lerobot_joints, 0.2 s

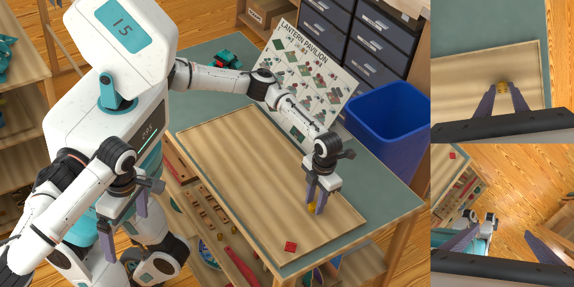R joints 133 68 -84 132 -45 110 -107, 240 -259 1063, 0 0 -100, 0 -100 0, 128. L joints 74 35 -76 71 76 -90 89, 565 253 779, 0 0 -100, 81 -58 0, 38. Torso joints 285. Base. Camera 727 -908 2146, -28 65 -70, 91 42 3
{"right_j1.pos": 133.2, "right_j2.pos": 67.7, "right_j3.pos": -84.5, "right_j4.pos": 131.8, "right_j5.pos": -45.2, "right_j6.pos": 110.4, "right_j7.pos": -106.5, "right_grip.pos": 100, "left_j1.pos": 74.4, "left_j2.pos": 35.2, "left_j3.pos": -76.3, "left_j4.pos": 70.9, "left_j5.pos": 76.3, "left_j6.pos": -90.2, "left_j7.pos": 88.6, "left_grip.pos": 30, "t1.pos": 285.0, "forward.pos": 0.0, "left.pos": 0.0, "turn_left.pos": 0.0}

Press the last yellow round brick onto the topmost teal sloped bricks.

{"right_j1.pos": 133.2, "right_j2.pos": 67.7, "right_j3.pos": -84.5, "right_j4.pos": 131.8, "right_j5.pos": -45.2, "right_j6.pos": 110.4, "right_j7.pos": -106.5, "right_grip.pos": 100, "left_j1.pos": 74.0, "left_j2.pos": 35.1, "left_j3.pos": -76.4, "left_j4.pos": 70.8, "left_j5.pos": 76.1, "left_j6.pos": -89.8, "left_j7.pos": 88.5, "left_grip.pos": 30, "t1.pos": 285.0, "forward.pos": 0.0, "left.pos": 0.0, "turn_left.pos": 0.0}
